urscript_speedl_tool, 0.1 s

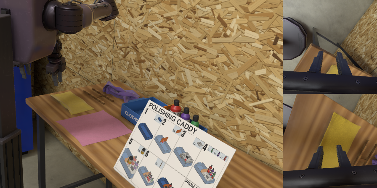R -366 728 1791, 6 97 22, 35 -23 91, 30. L -546 728 1862, 11 97 20, 35 -23 91, 30. Base. Camera 846, 3 39 92, 100 -8 0

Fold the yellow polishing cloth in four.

speedl(in_tool([-0.065, 0.059, 0.036, 0.17, 0.21, -0.59]), a=5) # right
rq_move(173) # right
speedl(in_tool([-0.126, -0.041, 0.017, 0.13, 0.03, -0.61]), a=5) # left
rq_move(175) # left
set_base([0.000, 0.000, 0.00])
